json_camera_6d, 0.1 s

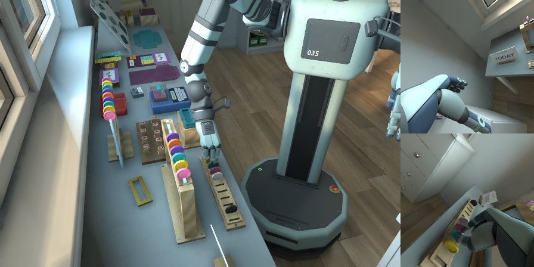R 38 74 882, 4 82 57, 22 55 -80, 3, tips 13 28 104, 13 50 106, 5 37 63, -8 34 56. L 348 -29 546, 3 79 62, 39 -58 72, 81, tips 13 10 103, 18 -89 104, 3 -89 105, -11 -90 102. Base. Camera 1395, -3 -79 -62
{"right": {"position": [0.038, 0.074, 0.882], "rotation": [0.975, -0.155, 0.160, 0.219, 0.551, -0.805], "gripper": 0.003, "thumb": [0.013, 0.028, 0.104], "index": [0.013, 0.050, 0.106], "middle": [0.005, 0.037, 0.063], "ring": [-0.008, 0.034, 0.056]}, "left": {"position": [0.348, -0.029, 0.546], "rotation": [-0.919, -0.222, 0.325, 0.393, -0.576, 0.717], "gripper": 0.081, "thumb": [0.013, 0.010, 0.103], "index": [0.018, -0.089, 0.104], "middle": [0.003, -0.089, 0.105], "ring": [-0.011, -0.090, 0.102]}, "base": [0.000, 0.000, 0.000]}

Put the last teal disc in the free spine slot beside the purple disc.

{"right": {"position": [0.038, 0.081, 0.887], "rotation": [0.975, -0.155, 0.159, 0.219, 0.551, -0.805], "gripper": 0.000, "thumb": [0.013, 0.032, 0.104], "index": [0.014, 0.045, 0.106], "middle": [0.006, 0.037, 0.063], "ring": [-0.008, 0.034, 0.056]}, "left": {"position": [0.348, -0.029, 0.546], "rotation": [-0.919, -0.222, 0.326, 0.393, -0.577, 0.716], "gripper": 0.081, "thumb": [0.013, 0.010, 0.103], "index": [0.018, -0.089, 0.104], "middle": [0.003, -0.089, 0.105], "ring": [-0.011, -0.090, 0.102]}, "base": [0.000, 0.000, 0.000]}
